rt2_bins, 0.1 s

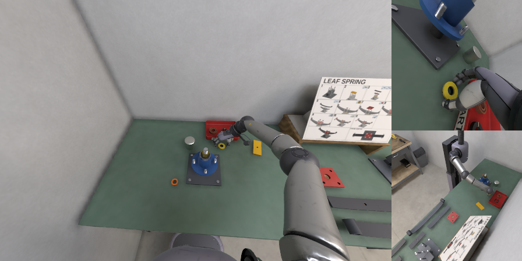R 576 -113 20, 0 0 -100, -2 100 0, 47, tips 13 10 105, 20 69 106, 5 69 105, -8 34 56. Base. Head 4 49. Camera 130 4 646, 66 5 -75, 7 -100 0

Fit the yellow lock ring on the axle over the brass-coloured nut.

0 128 128 128 128 128 128 130 128 128 128 128 130 127 128 130 127 128 128 127 128 128 128 128 128
